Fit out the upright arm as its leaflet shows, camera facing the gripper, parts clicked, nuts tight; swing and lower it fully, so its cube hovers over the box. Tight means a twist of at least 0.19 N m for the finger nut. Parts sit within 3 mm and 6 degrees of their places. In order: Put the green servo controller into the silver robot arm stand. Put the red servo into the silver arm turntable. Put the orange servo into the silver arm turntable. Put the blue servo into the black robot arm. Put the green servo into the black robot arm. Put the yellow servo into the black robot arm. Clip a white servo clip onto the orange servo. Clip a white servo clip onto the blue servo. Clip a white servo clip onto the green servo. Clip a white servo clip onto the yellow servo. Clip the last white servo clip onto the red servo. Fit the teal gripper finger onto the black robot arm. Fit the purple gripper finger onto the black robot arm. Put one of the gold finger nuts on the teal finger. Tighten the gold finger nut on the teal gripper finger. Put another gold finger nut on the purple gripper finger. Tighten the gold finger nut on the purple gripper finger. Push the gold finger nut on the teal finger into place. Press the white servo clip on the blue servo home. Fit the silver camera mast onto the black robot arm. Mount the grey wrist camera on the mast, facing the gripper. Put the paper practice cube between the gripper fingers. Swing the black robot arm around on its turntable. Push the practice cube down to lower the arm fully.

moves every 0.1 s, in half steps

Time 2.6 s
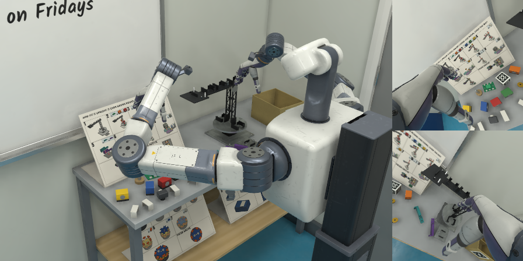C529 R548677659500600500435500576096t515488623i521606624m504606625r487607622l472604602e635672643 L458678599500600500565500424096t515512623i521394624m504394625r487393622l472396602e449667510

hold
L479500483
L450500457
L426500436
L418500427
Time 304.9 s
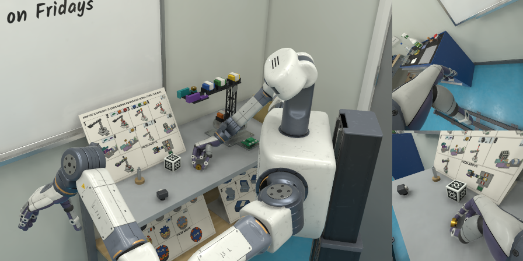C529 R500757634479579442406499533010t515529624i516564626m506544566r490542558l478540553e583658640 L408678452500600500598500480096t515512623i521394624m504394625r487393622l472396602e478669390

R500500500
hold
hold
hold
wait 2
Rt501503499i500496499m500500501r500500501
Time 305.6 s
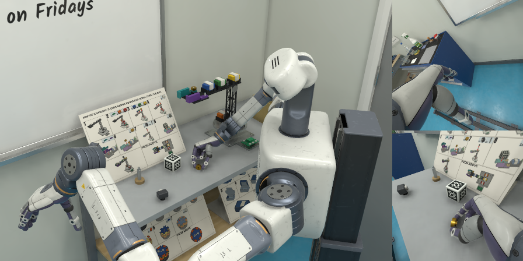C529 R500757634479579442406499533010t515529624i516564626m506544566r490542558l478540553e583658640 L408678452500600500598500480096t515512623i521394624m504394625r487393622l472396602e478669390

Rt500501500i500499500r500500501
Rt500499500i500501500m500500499r500500499
Rt500497500i500503500m500500499r500500499
Rt500495500i500505500
Rt500492500i500508499m500500502r500499503l500499502
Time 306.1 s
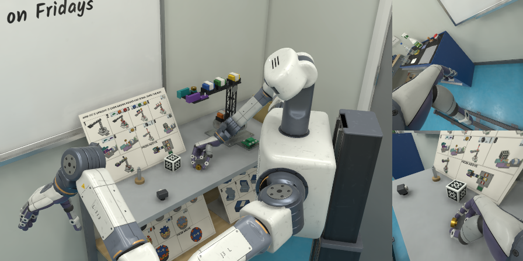C529 R500757634479579442406499533016t515525624i515568626m506544565r490542558l478540553e583658640 L408678452500600500598500480096t515512623i521394624m504394625r487393622l472396602e478669390

Rt500495500r500499504l501498503
Rt500498500i500503500m500500506l501498503
Rm500500506r499500503l501499503
Rm500500506r500500502
Rm500500503r500500502
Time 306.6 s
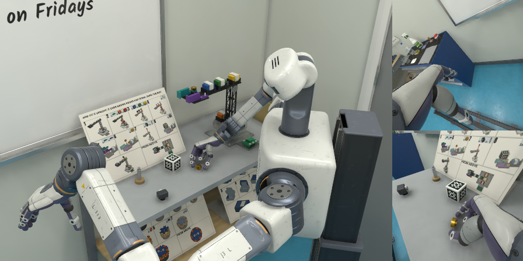C529 R500757634479579442406499533021t515522624i515572626m506544573r490541564l479538558e583658640 L408678452500600500598500480096t515512623i521394624m504394625r487393622l472396602e478669390

Rm500500502r500500502l500500501
R500500500502500499500r500500502l500500501
R501498497516500494500
R498496494529500490500l500501501
R497494492539500486500
R497492492541500485500
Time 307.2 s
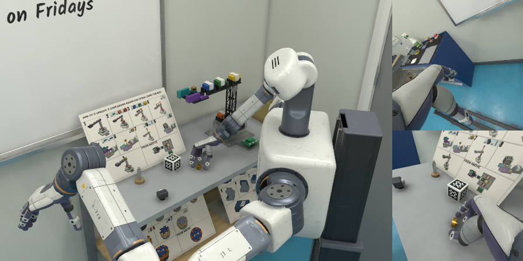C529 R500757634484588456406500533021t515522624i515572626m506543574r490541566l479539559e584655639 L408678452500600500598500480096t515512623i521394624m504394625r487393622l472396602e478669390

R497494492541500485500
R497494492539500486500
R496496491539500486500
R496498491541500485500
R496500491541500485500
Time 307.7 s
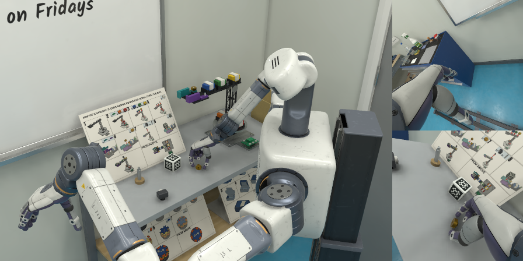C529 R500756633496599489406500534021t515522624i515572626m506543574r490541566l479539559e577646639 L408678452500600500598500480096t515512623i521394624m504394625r487393622l472396602e478669391

R496500491539500486500
R497500492540500488500
R499502491542500487500
R499502491541500485500
R497502492541500485500
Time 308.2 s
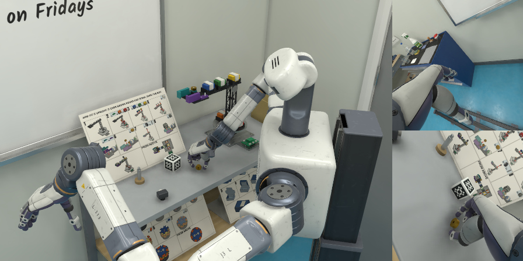C529 R499756632508597523406500533021t515522624i515572626m506543574r490541566l479539559e574653641 L408678452500600500598500480096t515512623i521394624m504394625r487393622l472396602e478669390

R497504492541500485500
R498504494541500485500
R498504494541500485500
R498504494542500487500
R497506492542500487500
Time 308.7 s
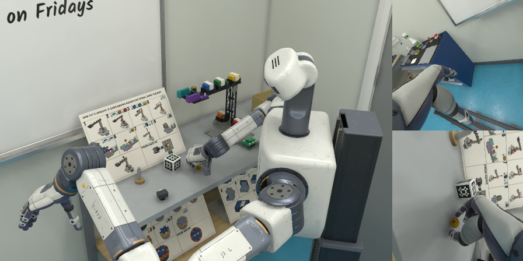C529 R499756632519582554406500533021t515522624i515572626m506543574r490541566l479539559e581687637 L408678452500600500598500480096t515512623i521394624m504394625r487393622l472396602e478669391

R497506492539500486500
R498506494537500487500
R499504496531500489500
R498502497520500494500
R499500498508500497500
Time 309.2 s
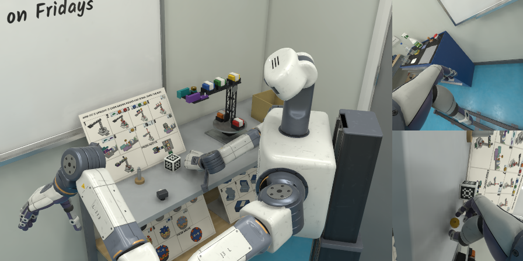C529 R499756631526562574406500533021t515522624i515572626m506543574r490541566l479539559e577704630 L408678452500600500598500480096t515512623i521394624m504394625r487393622l472396602e478669390

hold
hold
hold
R499502498t500504500i499494499
hold
Rt500504500i500494500
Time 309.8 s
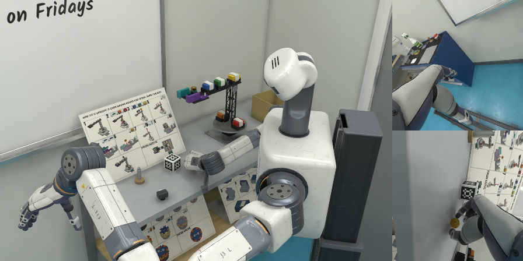C529 R499757631526561574406500533016t515525624i515568625m506543574r490541566l479539559e577705630 L408678452500600500598500480096t515512623i521394624m504394625r487393622l472396602e478669390

Rt500504500i500496500
Ri500496500
Rt500504500i500495500
Rt500504500i501495500
Rt500501500i500499500
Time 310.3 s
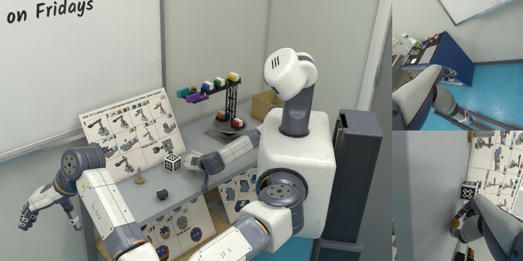C529 R499757631526561574406500533010t515528625i515564626m506543574r490541566l479539559e577705630 L408678452500600500598500480096t515512623i521394624m504394625r487393622l472396602e478669390

R501494502497500502500t501505499i501495498m500500499
R501488502491500504500t501509498i501491497m500500497r500500497l501500497
R501484504480500506500t501511497i502489497
R501484504472500509500m500500497
R501488504464500512500t501512497i502489497m500500497r500500497l501500498
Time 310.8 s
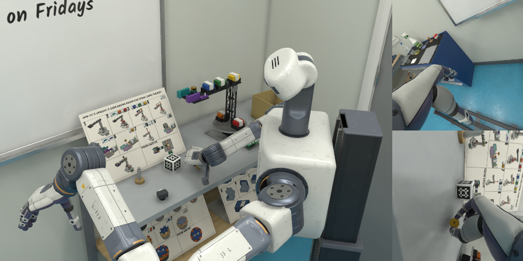C529 R499754631523573565406500533009t516529624i516563625m506544571r490541563l479539556e579698633 L408678452500600500598500480096t515512623i521394624m504394625r487393622l472396602e478669390

R503492505461500514500m500500497l500500498
R503494508459500515500m500500497r500500497l500500498
R502494506459500515500m500500497r500500497l500500498
R501494504459500515500e458330523
R501496504459500515500m500500497r500501497l500501498
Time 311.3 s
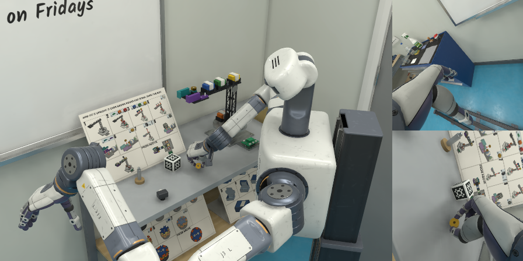C529 R499754631512592536406499533009t516530624i516563625m507544567r491540559l479539553e578666641 L408678452500600500598500480096t515512623i521394624m504394625r487393622l472396602e478669390

R502496506460500512500
R503498508458500513500m500500497l500501498
R504498509458500513500m500501498r499501499l500501499
R506500508458500513500
R504500507459500515500
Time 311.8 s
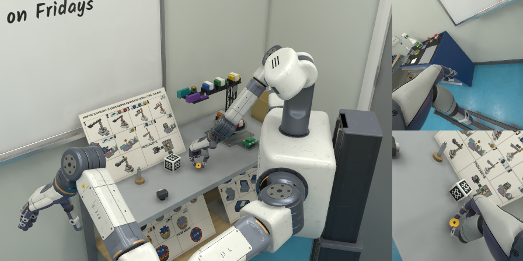C529 R499754632501600502406500533009t516530624i516563625m507545563r490542557l478541551e573643639 L408678452500600500598500480096t515512623i521394624m504394625r487393622l472396602e478669390

R502500506459500515500r500501499l500501499
R502502506459500515500
R503504508458500513500
R503506508461500514500
R503506508461500514500
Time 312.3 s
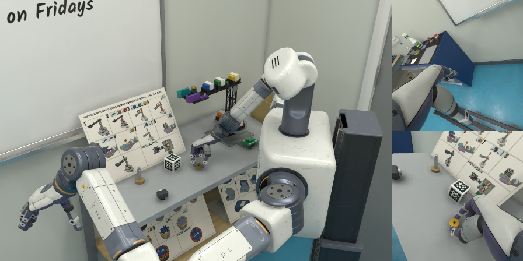C529 R500754633489594469406500534009t516530624i516563625m507545563r490543556l478542551e582648639 L408678452500600500598500480096t515512623i521394624m504394625r487393622l472396602e478669390

R503506505459500515500
R502506506461500514500
R501506504464500512500
R501504504472500509500
R501502502483500507500
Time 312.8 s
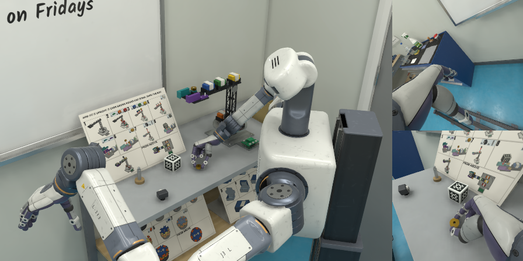C529 R500755633480580443406500533009t515530624i516563625m507545563r490543556l478542551e585657639 L408678452500600500598500480096t515512623i521394624m504394625r487393622l472396602e478669390

hold
R500500500
hold
hold
R500502500
R500506500
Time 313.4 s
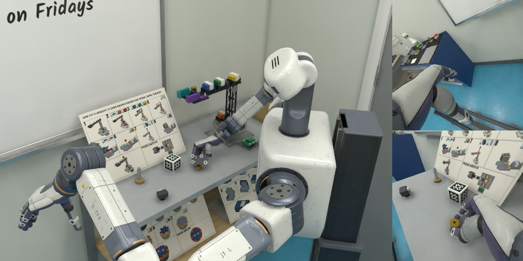C529 R500755633479579442406500534009t515530624i516563625m507545563r490543556l478542551e584658639 L408678452500600500598500480096t515512623i521394624m504394625r487393622l472396602e478669390

R500510500
R500510500
R500510500
R500508500
R500506500
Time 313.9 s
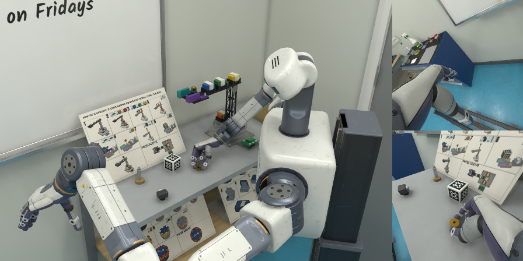C529 R500757633479579442406500534009t516530624i516563625m507545563r490543556l478542551e584659640 L408678452500600500598500480096t515512623i521394624m504394625r487393622l472396602e478669390

R500500500
hold
hold
hold
hold
hold
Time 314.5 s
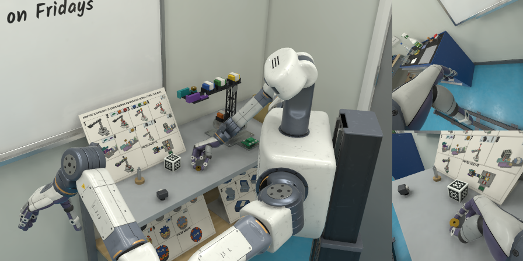C529 R500757633479579442406500534009t516530624i516563625m507545563r490543556l478542551e584659640 L408678452500600500598500480096t515512623i521394624m504394625r487393622l472396602e478669390

Rt501508498i500492498
Rt500502499i500498499
Rt500499500i500501500
Rt500497500i501503500
Rt500495500i500506500m500500501
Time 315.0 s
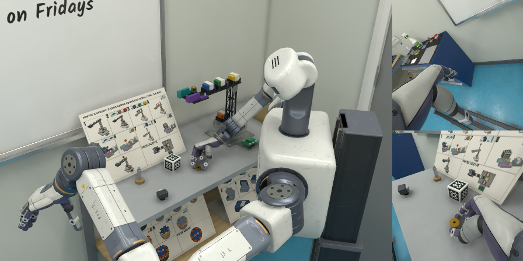C529 R500757633479579442406500534013t516527624i516565626m507545563r490543556l478542551e584659640 L408678452500600500598500480096t515512623i521394624m504394625r487393622l472396602e478669390

Rt500491500i500509500m500499505r500497503l500499501
Rt499493500i499507500m500500506r500498506l501498505
Rt499496500i499503500m500500506r500499505l500498504
Rm500500506r500500503l501498506
Rr500500502
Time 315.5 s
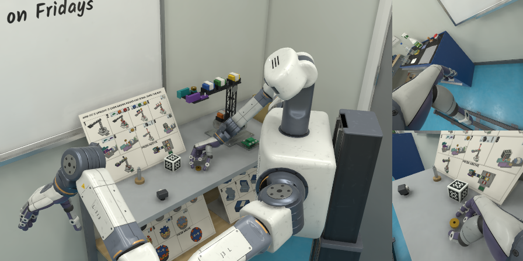C529 R500757633479579442406500534023t515520624i515573626m507544572r490541561l478539556e584659640 L408678452500600500598500480096t515512623i521394624m504394625r487393622l472396602e478669390

R500500500502502499500r500500502l501500504
R501496497511508495500t499500500m500500502r500500502l500500502
R499494496522516490500r500500502
R499492496528520488500t499501500r500500502l500500501
R501494494527522487500t500501500r500500502
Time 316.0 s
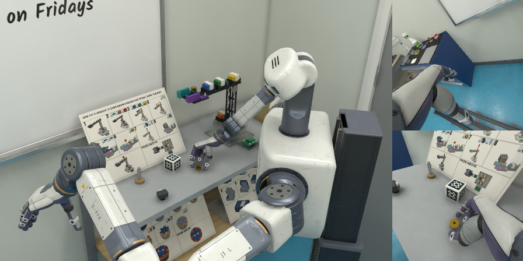C529 R500756633479588456410500543023t515521624i515573626m507544574r490540565l478539559e586656639 L408678452500600500598500480096t515512623i521394624m504394625r487393622l472396602e478669390

R500494493526522485500r500500502
R500494493522522483500
R498494494522522483500
R498496494522524483500
R497496495524524482500
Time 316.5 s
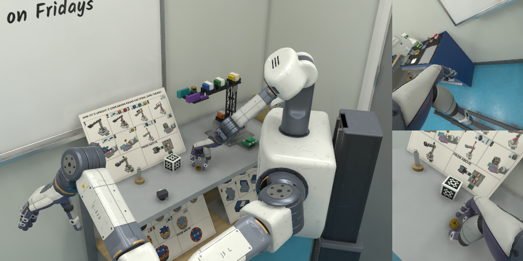C529 R500755632486597478421502561022t515521624i515573626m507544574r490540566l479539560e590656638 L408678452500600500598500480096t515512623i521394624m504394625r487393622l472396602e478669390

R497496495524522482500
R497496495522522483500
R498496494522522483500
R499496496521520484500
R498496497516516487500
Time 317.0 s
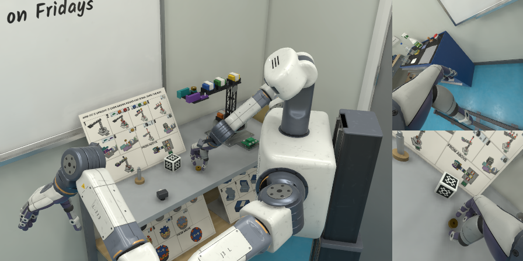C529 R500754632498600498433500574022t515521624i515573626m507544574r490540566l479539560e584661640 L408678452500600500598500480096t515512623i521394624m504394625r487393622l472396602e478669390

R499498498509510492500
hold
hold
R500502500t500501500i500498500
R497510499t501503499i501496499
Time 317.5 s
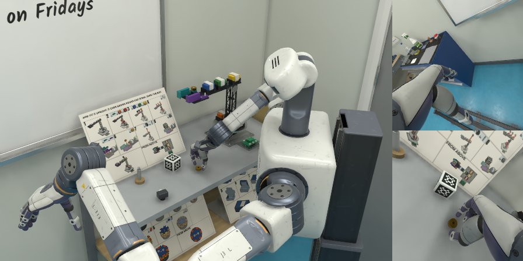C529 R500754631500600500435500576021t515522624i515572626m507544574r490540566l479539560e582663640 L408678452500600500598500480096t515512623i521394624m504394625r487393622l472396602e478669390

R497518499t501508499i501492499m500500498r500500498l500500498
R499516498t500502500i500497500m499500500r500500499l501500500
Rt500504499i500495499m500500499r500500499l500500499
Rt499497501i499504501m500500501r500500501l500500501
R500500500t500497501m500500501
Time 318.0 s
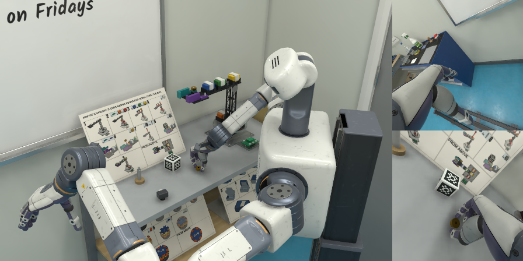C529 R499757631500600500435500576015t515526624i515568625m507544573r490540565l478539559e580664640 L408678452500600500598500480096t515512623i521394624m504394625r487393622l472396602e478669390

hold
Rt500505500i500494500
hold
Rt500506500
Rt500505500i501493500
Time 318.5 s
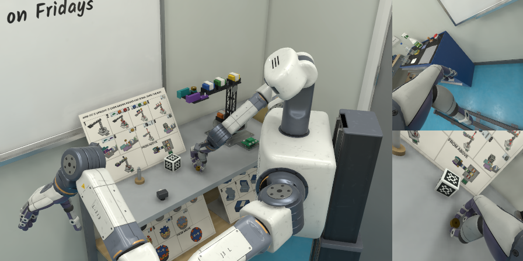C529 R499757631500600500435500576012t515528625i515565626m506544574r490540566l478539560e580664640 L408678452500600500598500480096t515512623i521394624m504394625r487393622l472396602e478669390

Rt500503499i500495499
Rt500507498i501491497m500500498r500500498l501500498
Rt501511497i502488496m500500497r500500497
Rl501500497
Rt502513497m500500497r500500497l501500497
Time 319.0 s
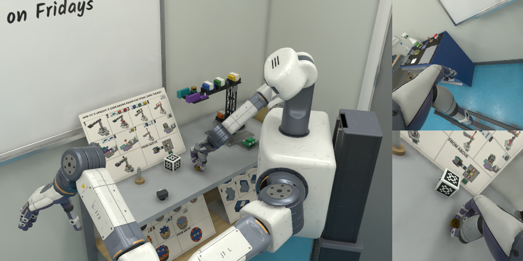C529 R499757631500600500435500576010t514528624i516562625m506544572r490540563l479539557e580664640 L408678452500600500598500480096t515512623i521394624m504394625r487393622l472396602e478669390

Rm500500497r500500497
Rm500500497l500500498
Ri501489497m500500497r500500497l500500498
R501492502
R502476503498498501500m500500497r500501497l500501498
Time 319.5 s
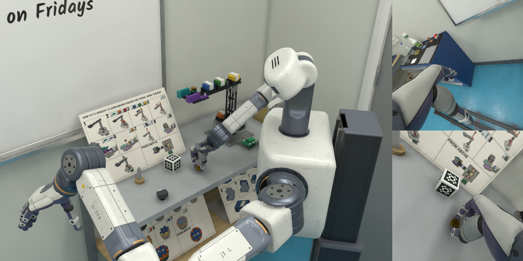C529 R499756631500600500435500576010t515529624i515563626m506544567r490540559l479539554e581664640 L408678452500600500598500480096t515512623i521394624m504394625r487393622l472396602e478669390

R506456508
R511434517500498500500m500500497l500501498
R518416524500496500500m500500497r499501498
R523406531500496500500
R525400534500496500500e574454470
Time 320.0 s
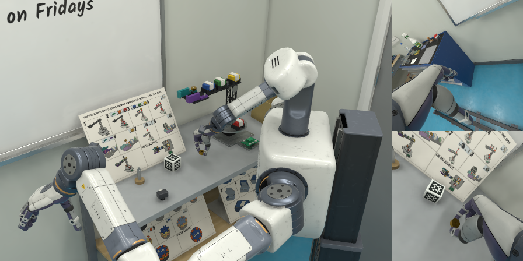C529 R503738637500600500433500574010t515529624i515563626m507544563r490542556l479540552e592655637 L408678452500600500598500480096t515512623i521394624m504394625r487393622l472396602e478669390

R526398536500496500500m500501499r500502499l500501499
R525398534500494500500
R525398534
R522398533500496500500
R522396536e544478468
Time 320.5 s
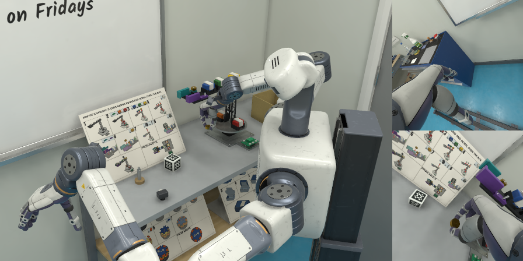C529 R509712645500600500430500572010t515529624i515563626m507545562r490543556l478541551e607645628 L408678452500600500598500480096t515512623i521394624m504394625r487393622l472396602e478669390

R520398534500496500500e537486473
R520396537
R515398538500496500500
R512400543
R497414553500494500500
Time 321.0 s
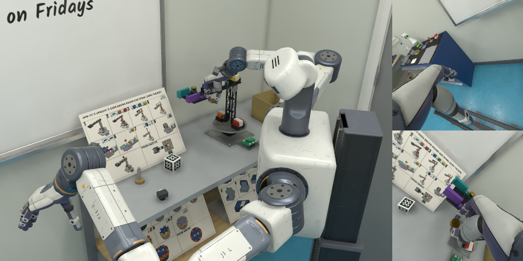C529 R513687655499600500428499570010t515529624i515563626m507545562r490543556l478541551e613642623 L408678452500600500598500480096t515512623i521394624m504394625r487393622l472396602e478669390

R477438566500490500500
R463470568501488497500
R462498559501490497500
R472510538502492499500
R487508516
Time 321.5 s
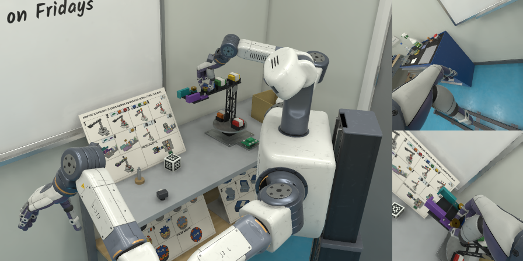C529 R506682668501600500423500563010t515529624i515563626m507545562r490543556l478541551e604645630 L408678453500600500598500480096t515512623i521394624m504394625r487393622l472396602e478669390

hold
hold
hold
R500502500t503512497
R500504500498502501500
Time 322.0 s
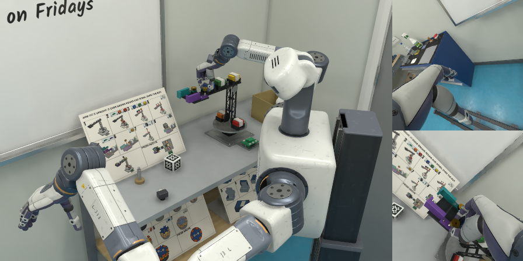C529 R506682668500600501423500563010t515529624i515563626m507545562r490543556l478541551e604646630 L408678452500600500598500480096t515512623i521394624m504394625r487393622l472396602e478669390

R500506500497502502500
R500508500
R500510500
R500512500
R500512500
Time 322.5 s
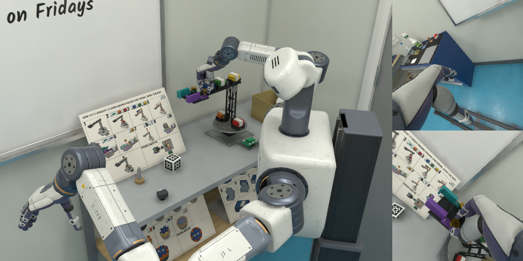C529 R506685668499600499423500564010t516529625i515563626m507545562r490543556l478541551e604646630 L408678452500600500598500480096t515512623i521394624m504394625r487393622l472396602e478669390

R500512500
R500510500
R500510500
R499510498
R499512498
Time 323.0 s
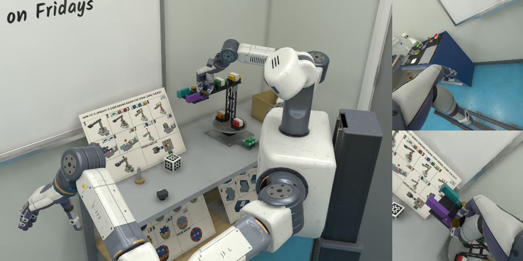C529 R506687668499600500423500564010t516529624i515563626m507545562r490543556l478541551e605645630 L408678452500600500598500480096t515512623i521394624m504394625r487393622l472396602e478669390

R500500500
R500498500
hold
Rt500512497
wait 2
Rt501513497i502487497
Rt501503499i501497499m500500501r500500501l500500501
Rt500495500i500505500m500500502r500499502l500499502
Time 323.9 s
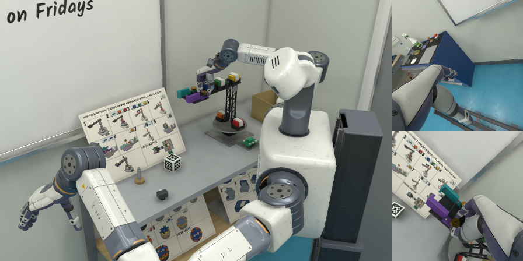C529 R506687668499600499423500564011t516529625i515564626m507545563r490543556l478541551e605645630 L408678452500600500598500480096t515512623i521394624m504394625r487393622l472396602e478669390

R500500500499500498500t498495500i502504500m500500503r500499503
Rt492498500i507502500m500500503l501499502
Rt487503500i512497500r500500502l501500502
R500500500t486506500i514494500m500500502
Rt491508500i508493500r500500501
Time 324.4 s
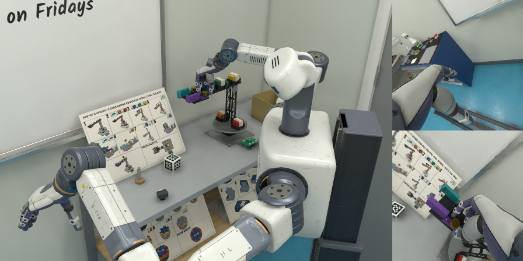C529 R506687668500600499423501564010t502529625i529563626m507545567r490542560l479541554e604645630 L408678452500600500598500480096t515512623i521394624m504394625r487393622l472396602e478669390

Rt500510500i501491499m500500502r500500501l500500501
Rt507512499i494488497
Rt510513498i493487496r500500501
Rt511508499i494491497
hold
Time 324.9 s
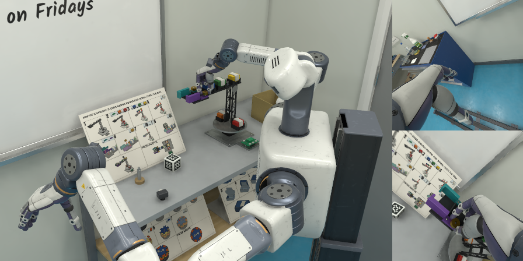C529 R506687668500600499423501564002t503534625i527558626m507545568r490542561l478540555e604645630 L408678452500600500598500480096t515512623i521394624m504394625r487393622l472396602e478669390

Rt511508498i495491496
Rt512508498i495491496m500499501l500500501
Rt512509497i494491496
Rt513510497i494490496m500500501r500499501
Ri494489496
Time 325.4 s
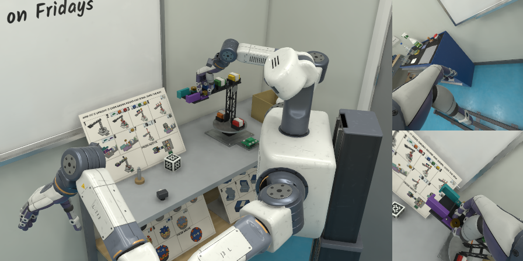C529 R506687668500600499423501564008t510530625i521562626m507544569r490542561l478540556e604645630 L408678452500600500598500480096t515512623i521394624m504394625r487393622l472396602e478669390

Rt511512496
hold
Rt503499499i498502499
Rt501496500i499505500
Rt499496500
